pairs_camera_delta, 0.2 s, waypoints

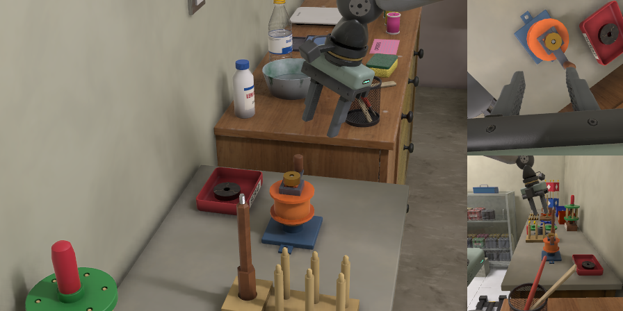R 151 -58 1199, -22 83 51, -68 -51 53, 47. Camera 1518, -5 -88 -47

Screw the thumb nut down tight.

done
